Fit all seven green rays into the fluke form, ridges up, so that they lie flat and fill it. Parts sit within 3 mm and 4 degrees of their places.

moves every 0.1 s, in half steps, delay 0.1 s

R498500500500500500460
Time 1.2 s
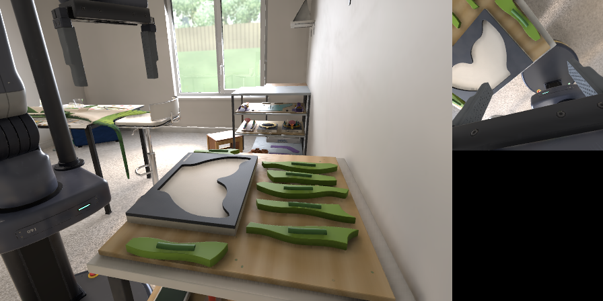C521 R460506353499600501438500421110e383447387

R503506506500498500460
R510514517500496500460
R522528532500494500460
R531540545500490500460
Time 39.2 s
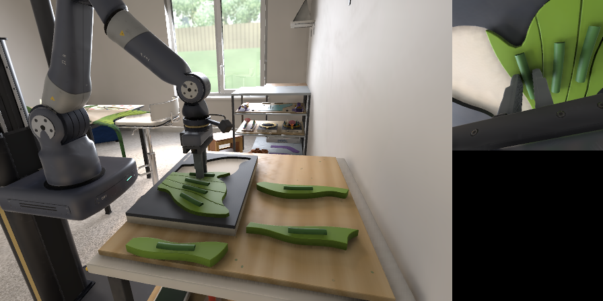C521 R481574405499600501477501403018e424454414

R492462467
R485468439
R479480418500498500500
R475492406500496500500
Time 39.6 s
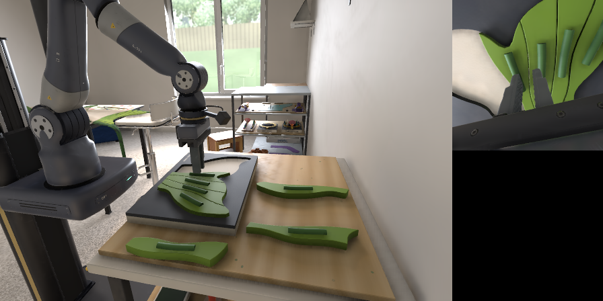C521 R480567398500600501477501403018e419452412

R475498400498496500500
R475502400498496500500
R475504402498496500500
R475504400498496502500
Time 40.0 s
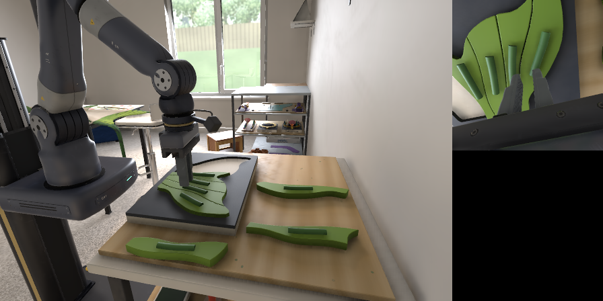C521 R475567378500600501480501402018e417452405

R477502400498496500500
R475504402500496500500
R476504410498496500500
R481502424498496500500
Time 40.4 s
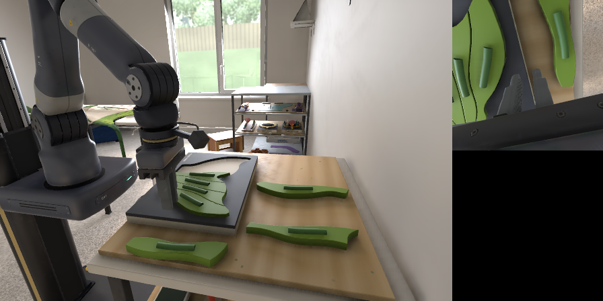C521 R470567356500600501483501401018e418455395

R486500443
R490500461
R494500481
R497500494
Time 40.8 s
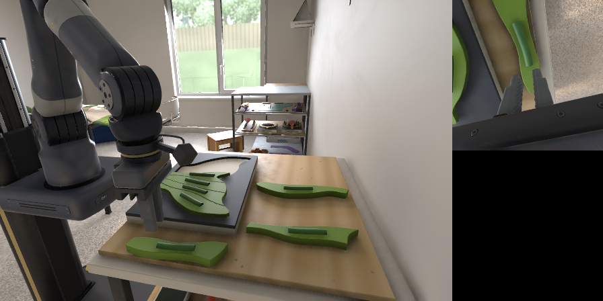C521 R467568343500600501485501401018e418457389

hold
hold
R514502498
R530508497
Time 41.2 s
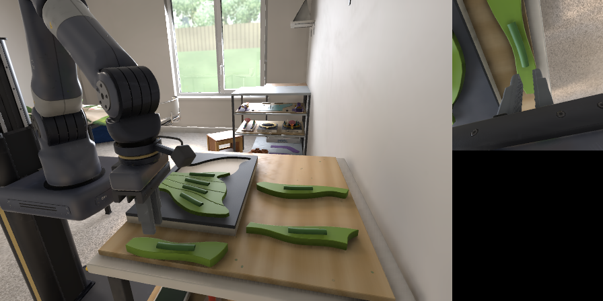C521 R467568342500600501485501401018e418457388

R538522496
R538536496
R524538497
R508534499
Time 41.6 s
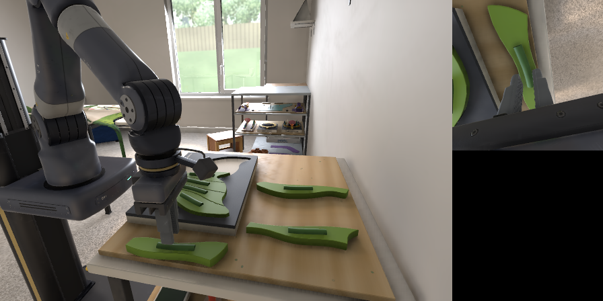C521 R474574341499600501485501401018e424462385

R500524500
R498516502
R498508502
hold
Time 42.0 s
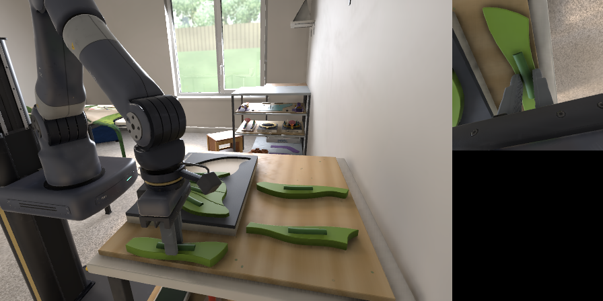C521 R475579341500600501485501401018e427464383

hold
R500500500500498500483
hold
R498500500500500500500
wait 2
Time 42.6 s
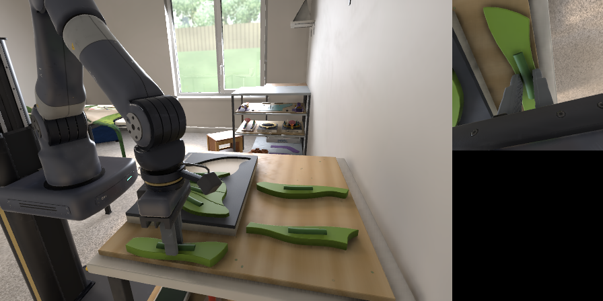C521 R475579341500600501485501401018e427464383

hold
hold
hold
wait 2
R500484500
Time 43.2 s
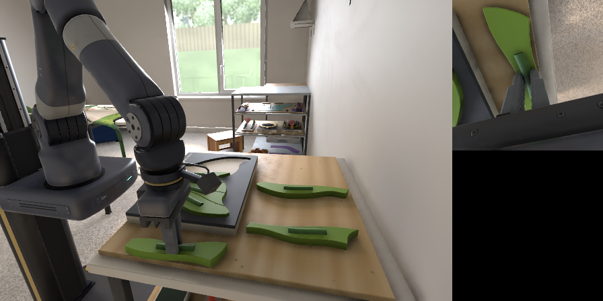C521 R475579341500600501485501401012e427464383

R500464502
R502442516
R502432534
R505446564
